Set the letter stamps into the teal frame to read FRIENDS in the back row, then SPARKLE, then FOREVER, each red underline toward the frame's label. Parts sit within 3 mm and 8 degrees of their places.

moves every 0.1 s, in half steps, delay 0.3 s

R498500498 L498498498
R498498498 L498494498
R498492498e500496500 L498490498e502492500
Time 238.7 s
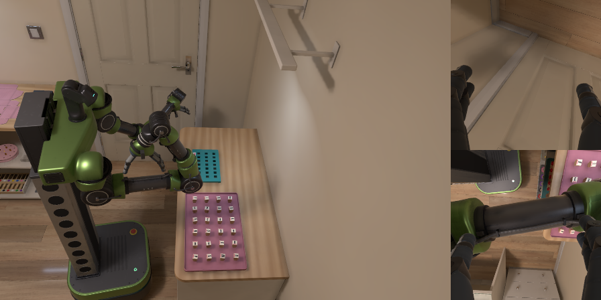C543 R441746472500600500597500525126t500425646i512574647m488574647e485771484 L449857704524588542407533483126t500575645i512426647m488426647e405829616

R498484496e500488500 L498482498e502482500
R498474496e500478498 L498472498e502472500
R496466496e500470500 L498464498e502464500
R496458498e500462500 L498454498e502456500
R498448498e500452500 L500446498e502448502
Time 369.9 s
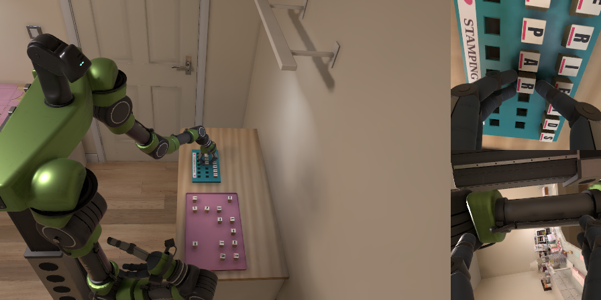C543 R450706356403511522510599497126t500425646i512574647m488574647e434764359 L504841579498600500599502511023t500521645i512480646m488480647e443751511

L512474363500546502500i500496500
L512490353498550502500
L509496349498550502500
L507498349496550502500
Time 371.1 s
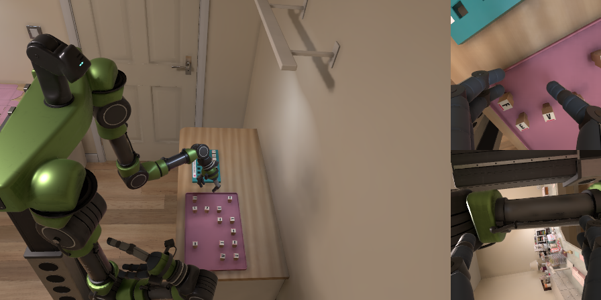C543 R450706356403511522510599497126t500425646i512574647m488574647e434764359 L508831521497600502585503447052t500535645i512466646m488465647e426763478

L480500353498550498500
L478500355498550498500
L476500357498552498500
L474498359498552500500
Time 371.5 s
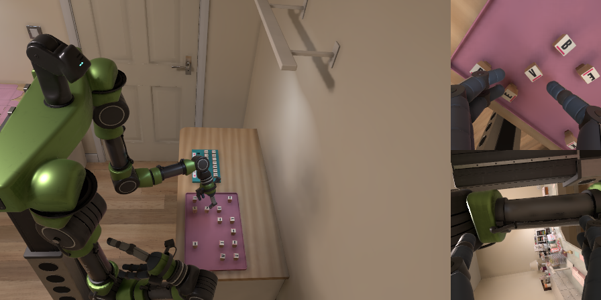C543 R450706355403511522510599497126t500425646i512574647m488574647e434764359 L506831497497600503566504425052t500535645i512466646m488465647e418764472

L472500361498552500500
L470504363498550500500
L468512370496550498500
L472522393496540498500
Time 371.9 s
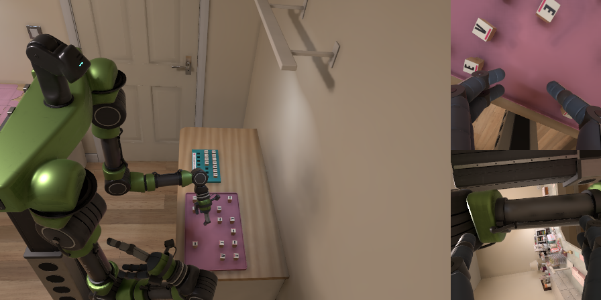C543 R450706355403511522510599497126t500425646i512574647m488574647e434764359 L503831474499600503543503410052t500535645i512466646m488465647e412764470

L478530423496530500500
L487524455498516500500
hold
hold
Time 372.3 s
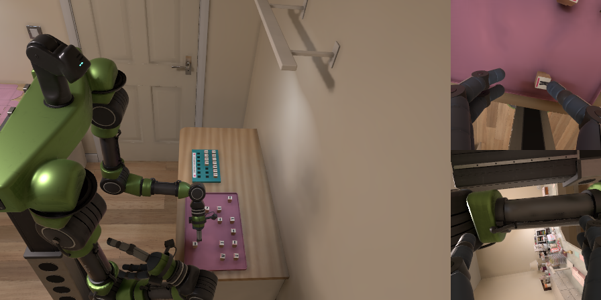C543 R450706355403511522510599497126t500425646i512574647m488574647e434764359 L498833453500600503517503401052t500535645i512466646m488465647e410764471

L498502500
hold
hold
L498514502t500492500i500508500m500508500
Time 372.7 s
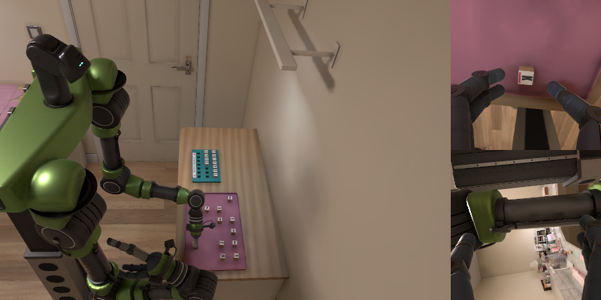C543 R450706355403511522510599497126t500425646i512574647m488574647e434764359 L497836447500600502510502400052t500535645i512466646m488465647e410764472

L500526502500502500500t500489500i500512500m500512500
L500534502t500489500i500512500m500512500
L500532502t500489500i500512500m500512500
L498524502t500489500i500511500m500511500
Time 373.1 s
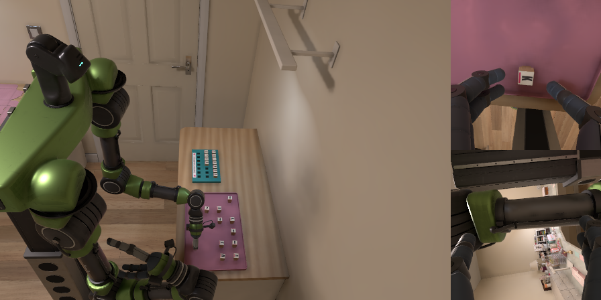C543 R450706355403511522510599497126t500425646i512574647m488574647e434764359 L497836448500600502509502400050t500534645i512467646m488466647e410764472

L498514500t500498499i500502499m500503499
L498506500t500499500i500502500m500503500
Lt500497499i500502499m500503499
Lt500492498i500507498m500507498
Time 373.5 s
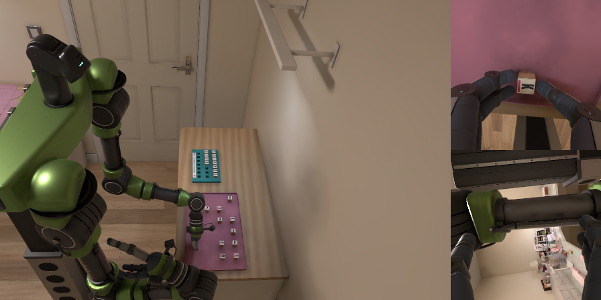C543 R450706355403511522510599497126t500425646i512574647m488574647e434764359 L497842448500600502509502400022t500520645i512481647m488481647e412764471

Lt500487496i500510497m500510497
L498496500i500510497m500510497
L498488500
L498466502
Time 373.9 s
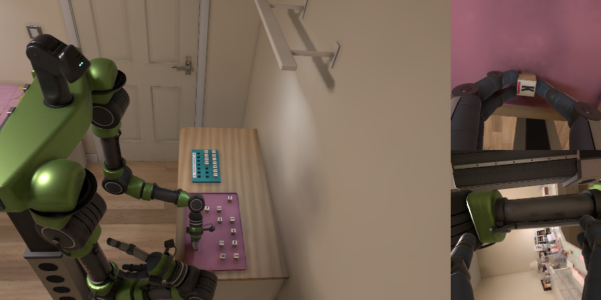C543 R450706355403511522510599497126t500425646i512574647m488574647e434764359 L497842448500600502509502400019t500519645i512483646m488483647e412764471

L500444508500498500500m500510496
L506430538500486500500
L514428571500472502500
L522448601500460502500
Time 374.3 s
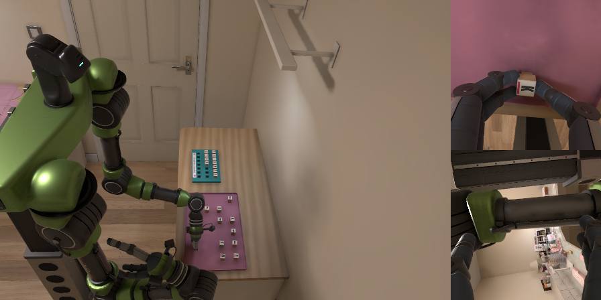C543 R450706355403511522510599497126t500425646i512574647m488574647e434764359 L497841448500600502509502400017t500518645i512484646m488483647e412764471

L525470619502454502500
L525488629502450502500
L524494635504448502500
L522498637504448500500
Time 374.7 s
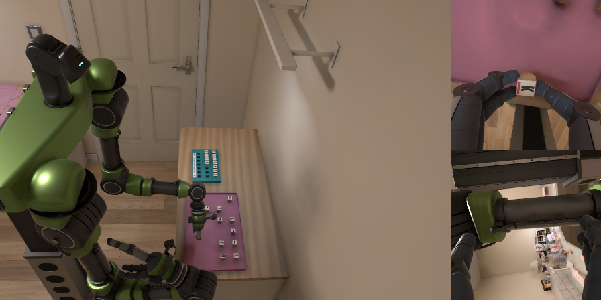C543 R449706355403511522510599497126t500425646i512574647m488574647e434764359 L499830457499600502520502402017t500518645i512484646m488484646e410764471

L520498639504448500500
L518500639502448500500
L514500641502448502500
L512500644502450502500
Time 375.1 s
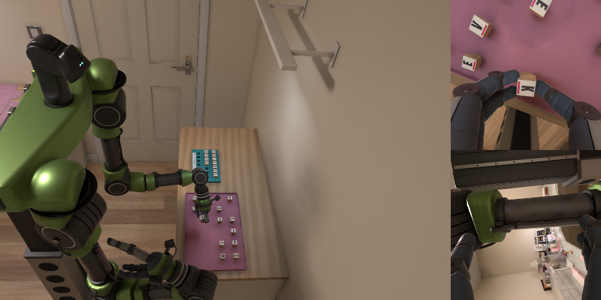C543 R450706355403511522510599497126t500425646i512574647m488574647e434764359 L503829478498600502547503412017t500518645i512484646m488484646e413764470

L510500644502450500500
L508498646502450500500
L506498646502448500500
L502498646502448500500
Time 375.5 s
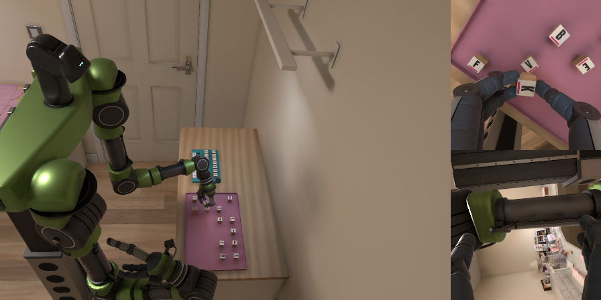C543 R450706355403511522510599497126t500425646i512574647m488574647e434764359 L506829500497600501570503429017t500518645i512484646m488484646e419764472

L500498646502448500500
L496498646502448500500
L494498647502448500500
L490498647502450500500
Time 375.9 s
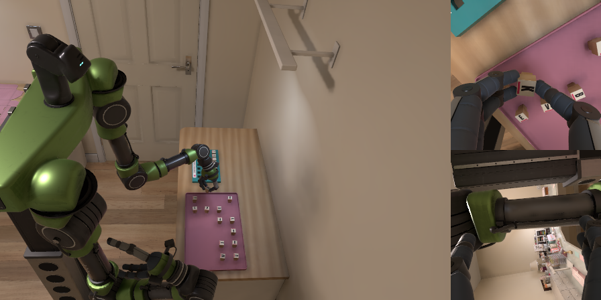C543 R450706356403511522510599497126t500425646i512574647m488574647e434764359 L507829524496600500587504451017t500518645i512484646m488484646e427763479

L488500647502450500500
L486510643504450498500
L484526633504454498500
L486542597502466498500
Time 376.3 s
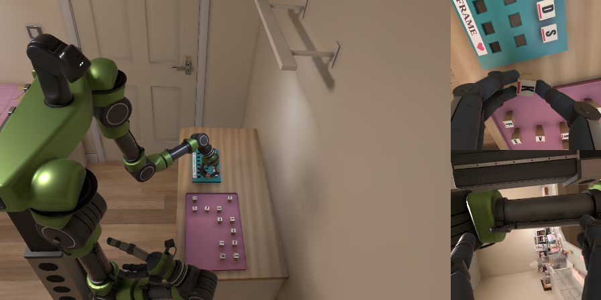C543 R450706356403511522510599497126t500425646i512574647m488574647e434764359 L507829547496600499598504478017t500518645i512484646m488484646e433761489

L491548559502480500500
L495538524502490500500
hold
hold
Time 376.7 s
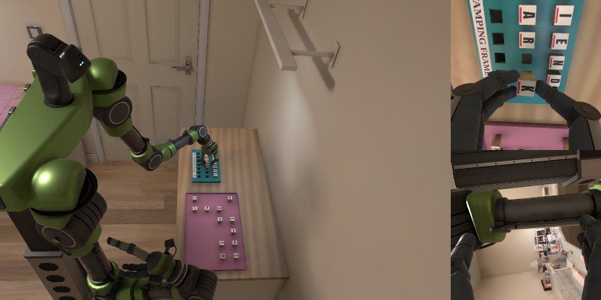C543 R450706356403511522510599497126t500425646i512574647m488574647e434764359 L505833569497600499600503504017t500518645i512484646m488484646e439756501

hold
hold
hold
hold
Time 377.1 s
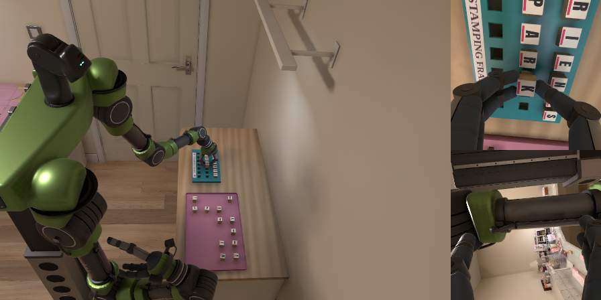C543 R450706356403511522510599497126t500425646i512574647m488574647e434764359 L505838572497600500600503508017t500518645i512484646m488484646e440755504

hold
hold
L500498496
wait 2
L498498498
hold
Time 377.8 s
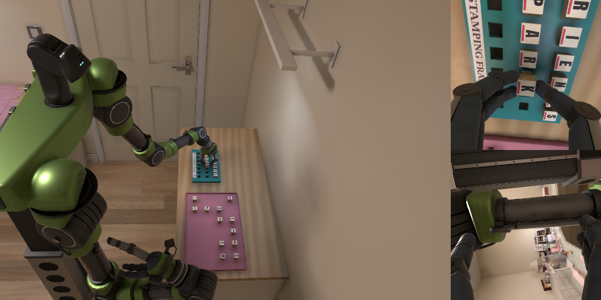C543 R450706356403511522510599497126t500425646i512574647m488574647e434764359 L505838572497600500600503508017t500518645i512484646m488484646e440755504

hold
L498500498500498500500
L496502498500496500500
L496506498
L496510498500496500500
L498512498
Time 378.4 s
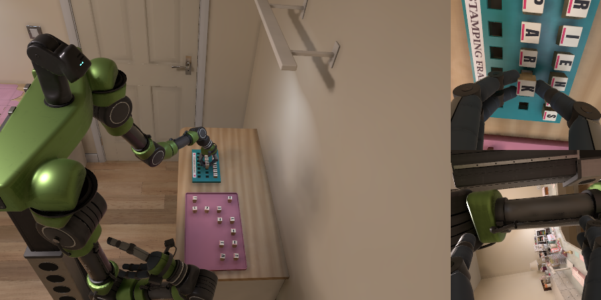C543 R450706356403511522510599497126t500425646i512574647m488574647e434764359 L505838572497600500600503509017t500518645i512484646m488484646e440755504

L498512500
L498512498
L498514498
L498514498
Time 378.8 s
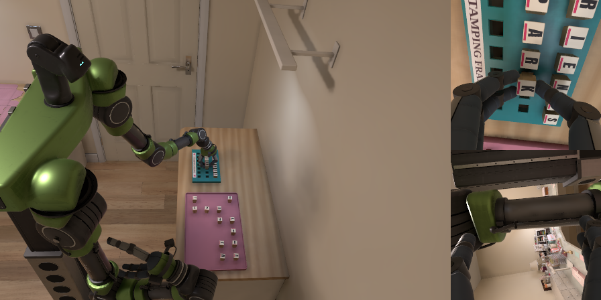C543 R450706356403511522510599497126t500425646i512574647m488574647e434764359 L504840572497600500599503511017t500518645i512484646m488484646e440755504

L498514500
hold
hold
hold
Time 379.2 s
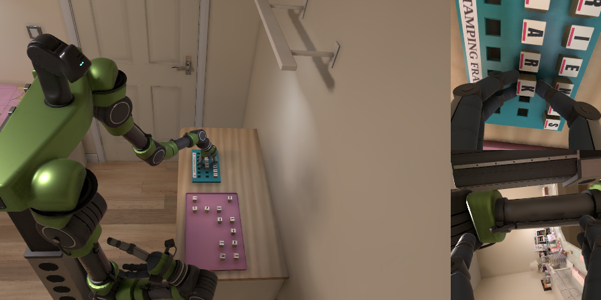C543 R450706356403511522510599497126t500425646i512574647m488574647e434764359 L505842572497600499599503511017t500518645i512484646m488484646e441754505

hold
Lt500492497i500506498m500506498
L498496498t500498499i500502499m500502499
L498492498t500501500i500499500m500499500
L498486498t500502500i500498500m500498500
L498466496t500503500i500496500m500497500
L501448488t500504500i500495500m500495500
